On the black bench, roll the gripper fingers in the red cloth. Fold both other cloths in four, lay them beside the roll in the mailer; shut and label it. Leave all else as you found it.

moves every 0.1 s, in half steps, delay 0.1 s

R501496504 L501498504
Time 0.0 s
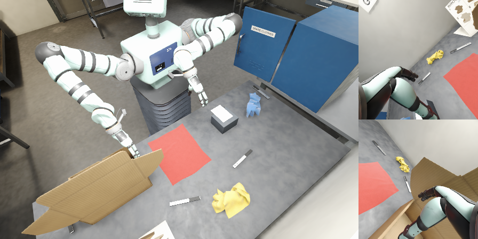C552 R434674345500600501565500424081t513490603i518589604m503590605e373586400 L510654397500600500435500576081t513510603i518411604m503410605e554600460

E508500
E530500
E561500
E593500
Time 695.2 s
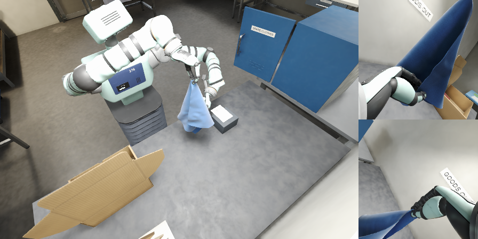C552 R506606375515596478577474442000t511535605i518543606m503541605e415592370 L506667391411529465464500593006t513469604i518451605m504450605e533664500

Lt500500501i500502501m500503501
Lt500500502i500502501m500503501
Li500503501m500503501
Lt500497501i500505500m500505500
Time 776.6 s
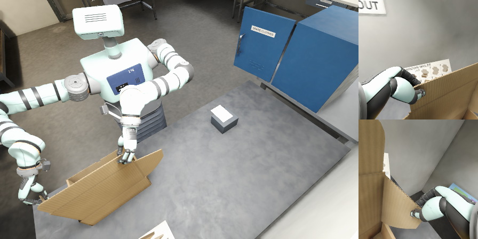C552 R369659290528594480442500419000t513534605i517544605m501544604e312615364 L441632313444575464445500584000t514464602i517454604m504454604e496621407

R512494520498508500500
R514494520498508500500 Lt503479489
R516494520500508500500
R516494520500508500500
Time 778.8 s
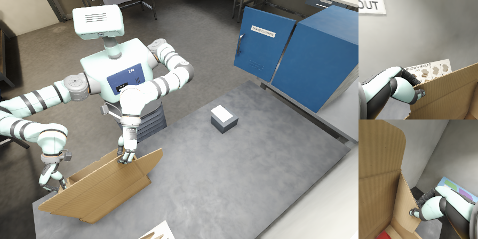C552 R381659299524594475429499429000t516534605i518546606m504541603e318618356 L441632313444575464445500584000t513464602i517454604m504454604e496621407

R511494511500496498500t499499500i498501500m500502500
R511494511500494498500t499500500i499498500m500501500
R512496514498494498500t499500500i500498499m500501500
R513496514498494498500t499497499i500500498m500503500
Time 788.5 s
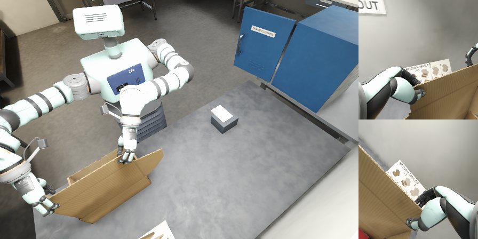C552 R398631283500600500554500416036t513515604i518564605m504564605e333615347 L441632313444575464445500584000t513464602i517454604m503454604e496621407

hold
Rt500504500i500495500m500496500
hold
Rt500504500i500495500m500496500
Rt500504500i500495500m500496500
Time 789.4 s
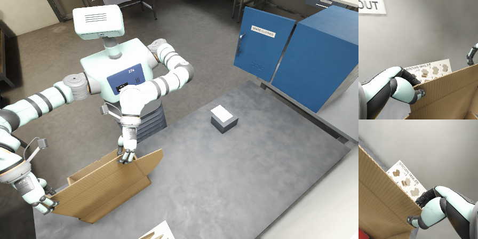C552 R398631283500600500554500416021t513521604i518554605m504556605e333615347 L441632313444575464445500584000t513464602i517454604m503454604e496621407

Ri500494500m500496500
Rt499504500i500494500m500496500
Rt499504500i500494500m500496500
Rt500504500i500494500m500496500
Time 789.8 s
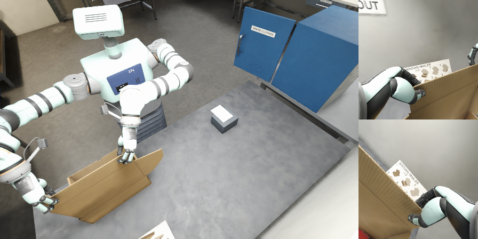C552 R398631283500600500554500416011t513526604i518547606m504551605e333615347 L441632313444575464445500584000t512464603i517454604m503454604e496621407

Rt500504500i500495499m500496500
Rt500504500i500496499m500495500
Rt500504500i500498499m500495500
Rt500504500m500495500
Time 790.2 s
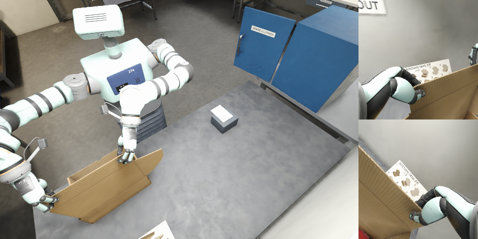C552 R398631283500600500554500416002t513530604i518544606m504546605e333615347 L441632314444575464445500584000t512464603i517454604m503454604e496621407

Rt500504500m500496500
Rt500501500m500499500
Rt501511496i499491497m500496498
Rt503522489i498484492m500492495
Rt504528485i498479489m501490494
Rm501490494
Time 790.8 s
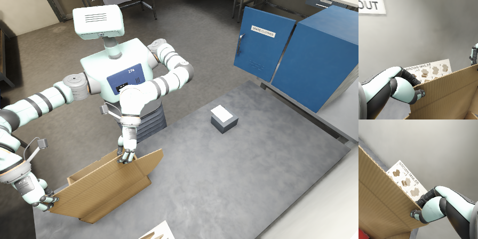C552 R398631283500600500554500416000t513533604i518543605m504544605e333615347 L441632313444575464445500584000t512464603i517454604m503454604e496621407

Rm501489494
Ri498479489
Rt503527486
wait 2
Lt500489496i500509496m500502499
Lt499500500i500501500m500501500
Lt500501500i500499500m500499500
Lt500501500i500498500m500498500
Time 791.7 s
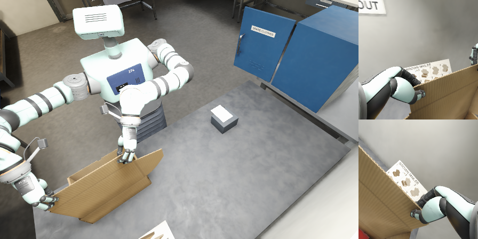C552 R398631283500600500554500416000t513533604i517542605m505543605e333615347 L441632313444575464445500584000t512466603i517453605m503453604e496621407

Lt500501500i500498500m500497500
Lt500502500i500497500m500497500
Lt500510500i500492500m500492500
Lt500512501m500493501
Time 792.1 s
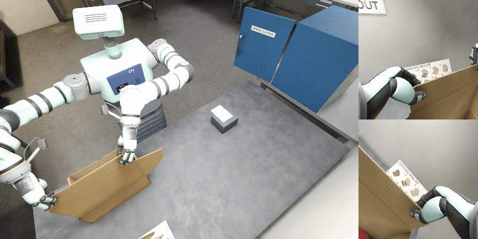C552 R398631283500600500554500416000t513533604i517542605m505543605e333615347 L441632313444575464445500584007t512469603i517450604m503450604e496621407

Lt500509501i501494501m501494501
hold
hold
hold
L505492507500502500500t500501500i500499500m500499500
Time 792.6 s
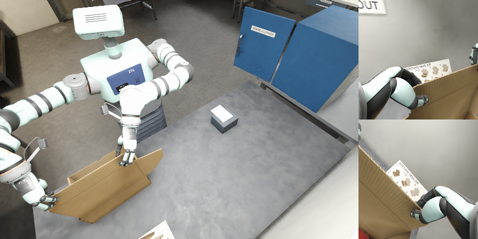C552 R398631283500600500554500416000t513533604i517542605m505543605e333615347 L441632313444575464446500584022t512478604i518443605m503444605e496621407

L509486509500504500500t500502500i500498500m500497500
L515478512500506498500t500504500i500497500m500496500
L520470514502508496500t500502500m500498500
L524468519503510494500t500505500i500495500m500496500
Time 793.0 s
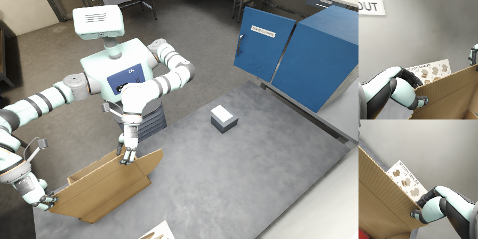C552 R398631283500600500554500416000t513533604i517542605m505543605e333615347 L444629315444575466448500586026t512480604i518441605m503441605e498619408

L524468521503512494500t500502500i500498500m500498500
L525472523503512494500t500506500i500494500m500494500
L523478527503514494500t501502500i500498500m500498500
L519484524501520490500t501505500i500495500m500495500
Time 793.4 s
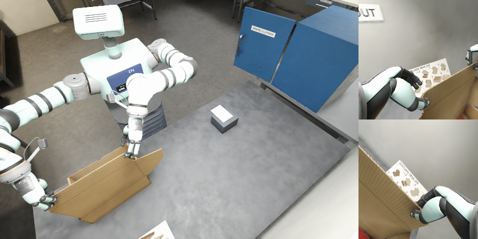C552 R398631283500600500554500416000t513533604i517542605m505543605e333615347 L449623319444579473456500590035t512484604i518437606m503437605e502617411

L516488522500526486500t500502500i500499500m500499500
L514490522500528482500t500504500i500497500m500497500
L512494522500528482500t500502500
L512494522500528482500t500503500i500497500m500497500
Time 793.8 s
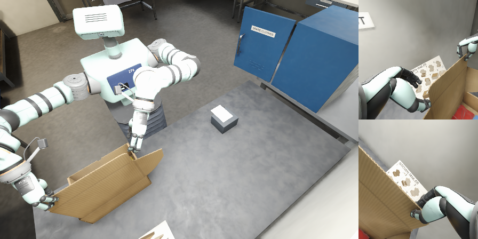C552 R398631283500600500554500416000t513533604i517542605m505543605e333615347 L452622324450585484475504597041t513487604i518434606m503434605e504617412

L513496524500530482500
L513496526500530482500t500503500i500498500m500498500
Rt505527486i498480490 L513498528500528482500i500498500m500498500
L513500528500528482500t500502500i500498500m500498500
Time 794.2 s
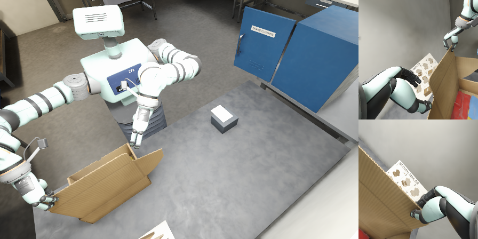C552 R398631283500600500554500416000t513533604i517542605m505543605e333615347 L455622329460591494498506600046t513490604i518431606m503431605e505617413

L513500526500530482500t500502500i500498500m500498500
L513500524500528482500t500502500i500498500m500498500
L513500524500528482500t500502500i500498500m500498500
L513500524500528482500t500502500i500498500m500498500
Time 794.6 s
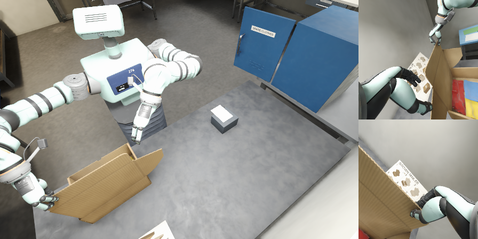C552 R398631283500600500554500416000t513533604i518542606m505543605e333615347 L458622334473596501520504598050t512492604i518429606m503429605e506617413

L514502522500528482500t500502500i500498500m500498500
L514504520498528482500
L512504518494528483500
L512504518489530487500
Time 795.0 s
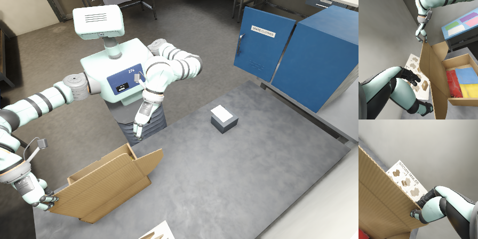C552 R398631283500600500554500416000t513533604i518542606m505543605e333615347 L462624337487599504541501591054t512494604i518427606m503427605e506618413

L512504516487530488500
L512504514485528488500
L511504513485528488500
L511506513485528490500
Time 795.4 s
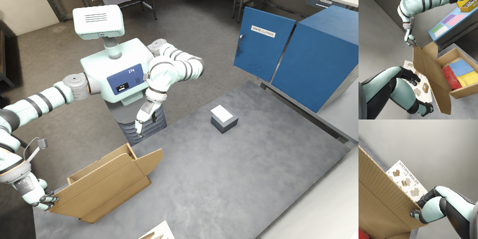C552 R398631283500600500554500416000t513533604i518542606m505543605e333615347 L464625340497600496561505579054t512494604i518427606m503427605e509622414

L512506514485528490500
L515508512487528488500
L513508512487530488500
L511510509485530488500
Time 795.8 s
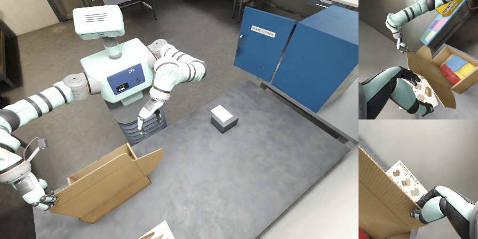C552 R398631283500600500554500416000t513533604i518542606m505543605e333615347 L467628341504599485577507563054t512494604i518427606m503427605e512627415

L511508509485528488500
L511510509487528488500
L511510509485528490500
L509512509485528490500
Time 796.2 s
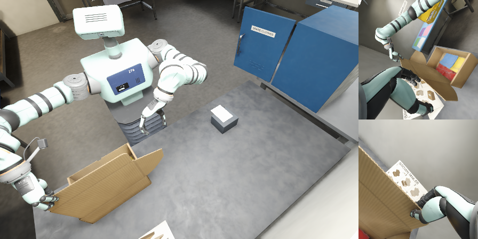C552 R398631283500600500554500416000t513533604i518542606m505543605e333615347 L469630342507596473590505543054t512494604i518427606m503427605e513632416

L509510509485528488500
L507512509487528488500
L507514509487528492500
L509518507486530498500
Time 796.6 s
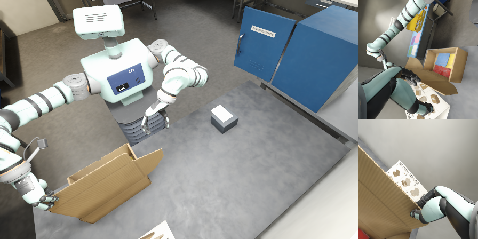C552 R398631283500600500554500416000t513533604i518542606m505543605e333615347 L471633343508591460597501522054t512494604i518427606m503427605e514636416

L507522507485530504500
L505522507485530506500
L504524504485530506500
L502526504487530507500
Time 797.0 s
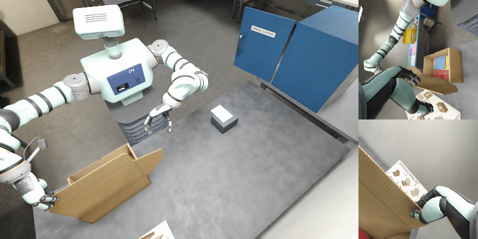C552 R398631283500600500554500416000t513533604i518542606m505543605e333615347 L472638343495586450600505499054t512494604i518427606m503427605e514645417

L500528504487530507500
L500528504485530506500
L500528504485530506500
L500526502487530505500
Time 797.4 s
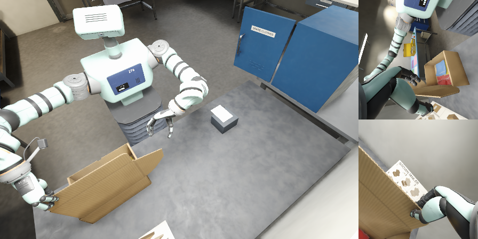C552 R398631283500600500554500416000t513533604i518542606m505543605e333615347 L471645343478580444596508475054t512494604i518427606m503427605e512653417

L500524502487526505500
L498516504489520505500
L500510504494512503500
L500504504498506500500
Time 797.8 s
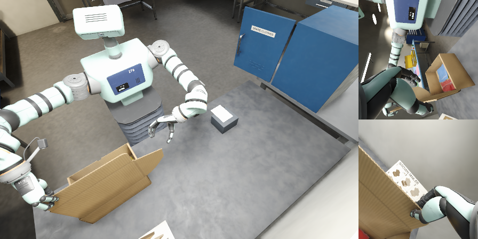C552 R398631283500600500554500416000t513533604i518542606m505543605e333615347 L471650343465574442590509457054t512494604i518427606m503427605e510656417

L500498504
hold
hold
L500500500t500499500i500501500m500501500
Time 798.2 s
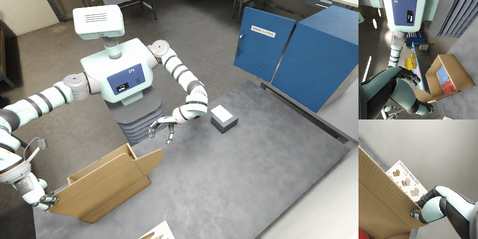C552 R398631283500600500554500416000t513533604i518542606m505543605e333615347 L470650343464574443589508456054t512494604i518427606m503427605e510656417

L496506496t500497500i500502500m500503500
L493514489t500496500i500501500m500501500
L492520483t501488500i500507500m500504500
L490524481t500496500i500504500m500504500
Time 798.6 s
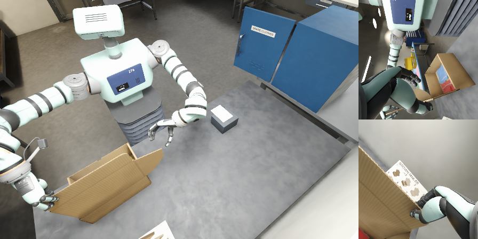C552 R398631283500600500554500416000t513533604i518542606m505543605e333615347 L469654340464574443589509455048t513490604i518429606m503429605e507657415

L488524480t500496500i500504500m500505500
L488524480m500501500
L490522483t500492499i500506499m500502499
L493516489t500499500i500502500m500502500
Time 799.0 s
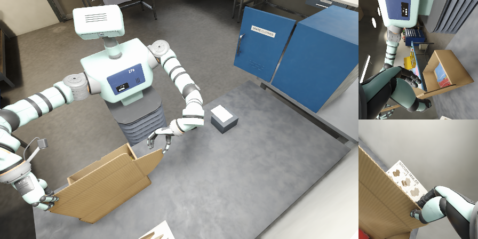C552 R398631283500600500554500416000t513533604i518542606m505543605e333615347 L466660335464574443589509455039t513485604i518434605m503433605e503658412

L497508494t500494499i500505499m500503499
Lt501486497i500510498m500507499
Lt500502500i500501500m500502500
hold
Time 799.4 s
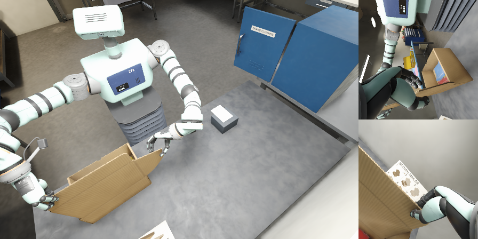C552 R398631283500600500554500416000t513533604i518542606m505543605e333615347 L466661333464574443589508455023t513475603i518442604m503438604e502658412

L502498504i500494501
Lt500500501i500502501m500502501
Lt500496500i500504500m500504500
Lt500495500i500505500m500505500
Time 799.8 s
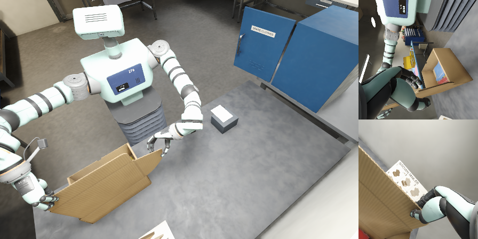C552 R398631283500600500554500416000t513533604i518542606m505543605e333615347 L466662333464574443589508456030t513482604i518440606m503439605e502658412

Lt500495500i500506500m500505500
Li500505500m500505500
Lt500497500i500505500m500505500
Lt500496500i500506500m500505500
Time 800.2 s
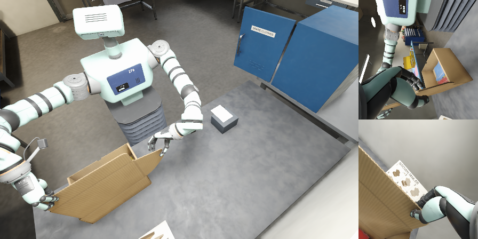C552 R398631283500600500554500416000t513533604i518542606m505543605e333615347 L466662333464574443589508456019t513477604i518446605m503445605e502658412

Li500505500m500505500
Lt500496500i500506500m500505500
Lt500496500i500506500m500505500
Lt500496500i500506500m500505500
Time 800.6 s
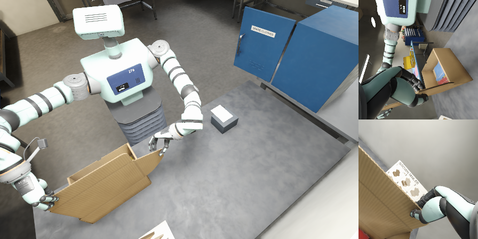C552 R398631283500600500554500416000t513533604i518542606m505543605e333615347 L466662333464574443589508456010t513473604i518452606m503450606e502658412

Lt499496500i500506500
Lt500499499i500503499m500501499
Lt501489496i499508496m500505497
Lt503478490i498514492m501509495
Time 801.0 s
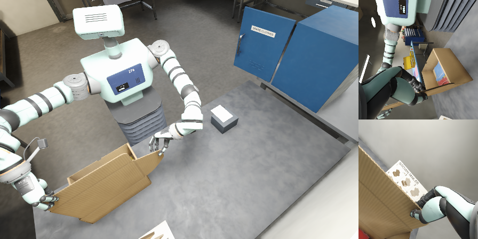C552 R398631283500600500554500416000t513533604i518542606m505543605e333615347 L466662333464574443589508455004t513471604i518457606m503451606e502658412

Lt504472486i498517489m501512494
Lt504474487i498515491
Lm500512494
hold
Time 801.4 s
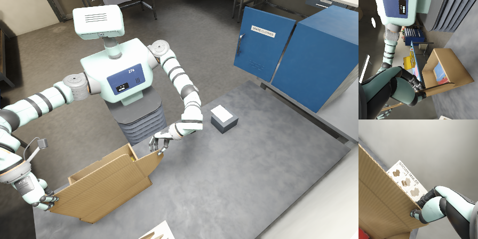C552 R398631283500600500554500416000t514533604i518542606m505543605e333615347 L466662333464574443589509455000t512468603i518459604m504452605e502658412

hold
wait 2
L500494504
hold
L500494504
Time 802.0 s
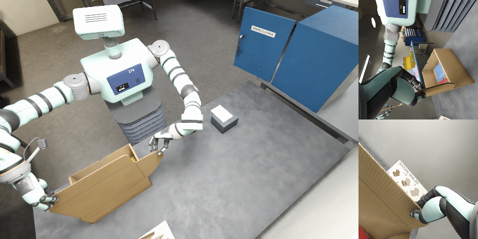C552 R398631283500600500554500416000t514533604i518542606m505543605e333615347 L466662333464574443589509455000t512468603i517459604m503452605e502658412

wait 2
L499494508500496500500
L495494509500492500500
L492494513500490500500
L490494515500486500500t506475487
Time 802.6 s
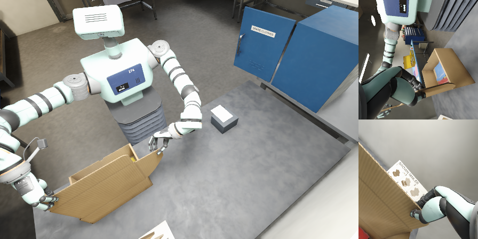C552 R398631283500600500554500416000t513533604i518542606m505543605e333615347 L465661334466574442591509459000t512468603i517459604m503453605e503660413

L486494518500482498500
L484492520500480498500
L482494520500480498500
L480494518500480498500
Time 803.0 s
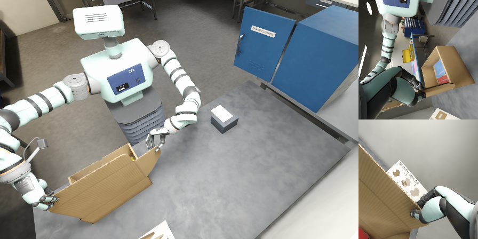C552 R398631283500600500554500416000t513533604i518542606m505543605e333615347 L462661337476575438596507471000t512468603i517459604m503453605e505665417

L480494518500480500500e495520507
L478494516500480500500
L478492514502480498500
L478494514502478498500
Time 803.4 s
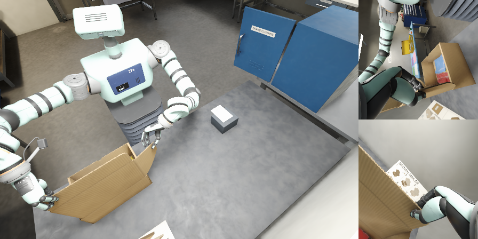C552 R398631283500600500554500416000t513533604i518542606m505543605e333615347 L458660340486575436599507486000t512468603i517459604m503453605e505669419

L476494513500478498500
L477494511500480498500
L475494509500480500500
L475494509500480500500
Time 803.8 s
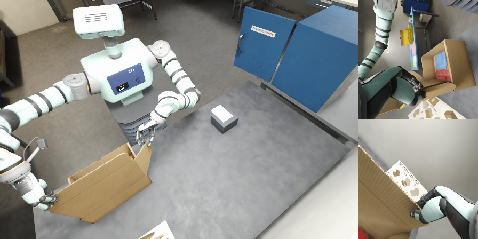C552 R398631283500600500554500416000t513533604i518542606m505543605e333615347 L453660342498576435600505503000t513468603i517459604m503454604e504670419

L475494509502480498500
L475494507502480498500
L475494505500480498500
L475494503500480498500
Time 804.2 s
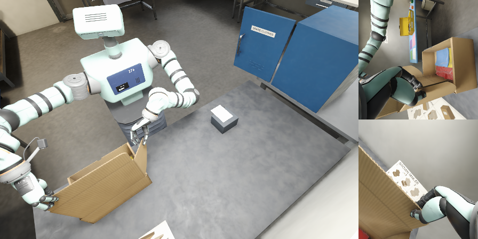C552 R398631283500600500554500416000t513533604i518542606m505543605e333615347 L448659343508577437598504518000t513468603i517458604m503455604e502669417

L476494501500480498500
L476494501500480498500e498476486
L480494502500482498500e500474486
L484494502500486500500e491484487
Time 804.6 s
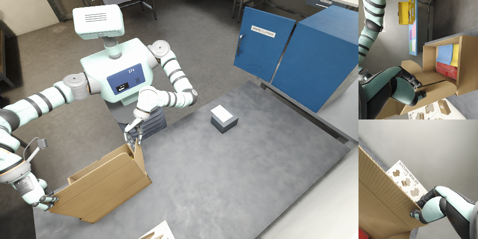C552 R398631283500600500554500416000t513533604i518542606m505543605e333615347 L443659343519577439594502533000t513467603i517458604m503455604e501665414

L488494501500490500500e493486491
L492494501500492498500e499484492
L496494504e500488496
Le500496498
